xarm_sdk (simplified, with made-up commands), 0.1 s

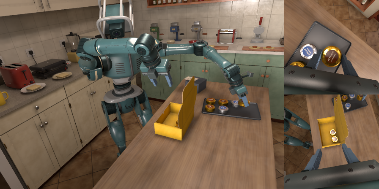R 543 -33 1186, -18 43 -89, 83 55 10, 60. L 605 462 947, 23 35 -91, 85 -53 2, 56. Base. Camera 1159 -435 1512, -80 39 -45, 48 87 -10
right.set_servo_cartesian([542.6, -32.9, 1185.7, 173.5, -27.0, 126.2])
right.set_gripper_position(464)
left.set_servo_cartesian([604.6, 462.3, 947.4, 179.0, -24.6, 58.6])
left.set_gripper_position(431)
base.move(0.0, 0.0, 0.0)

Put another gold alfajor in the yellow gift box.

right.set_servo_cartesian([542.8, -33.1, 1185.7, 173.5, -26.9, 126.2])
left.set_servo_cartesian([552.4, 440.0, 956.4, 179.5, -24.2, 58.4])
left.set_gripper_position(412)
base.move(0.0, 0.1, 0.0)
